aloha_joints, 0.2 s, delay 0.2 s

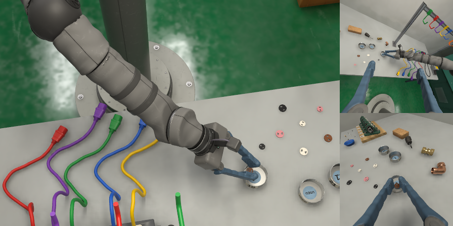R joints 94 -7 -144 58 36 11 -100, 695 165 54, 39 66 -64, 87 -50 0, 15. L joints 14 72 26 142 -114 92 20, 418 280 392, 67 -45 -59, -27 -89 38, 124. Camera 973 -122 1154, -39 12 -91, 27 96 0
[0.238, 1.265, 0.447, 2.477, -1.990, 1.600, 0.344, 1.00, 1.641, -0.116, -2.505, 1.017, 0.628, 0.184, -1.742, 0.12]

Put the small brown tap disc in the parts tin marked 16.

[0.238, 1.264, 0.448, 2.477, -1.990, 1.601, 0.343, 1.00, 1.563, -0.190, -2.542, 0.853, 0.507, 0.244, -1.621, 0.12]
